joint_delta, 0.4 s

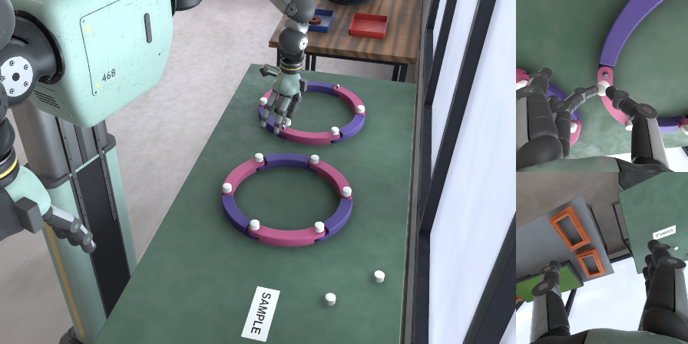R joints 1 136 4 110 -75 44 27, 398 -466 440, 0 0 -100, 0 100 0, 126, tips 0 -75 145, 23 74 147, 0 74 147, -23 74 147. L joints 91 110 -117 126 -68 -13 6, 225 487 75, -2 -4 -100, 12 99 -4, 10, tips 0 15 144, 23 -78 145, 0 -13 146, -23 -78 145. Torso joints 813. Base. Camera 849 -692 934, -41 67 -62, 85 52 1

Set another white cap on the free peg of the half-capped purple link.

R501500499500500500499500 L489466493357489701401491t500492497i500500500m500516492r500500500 B500500500
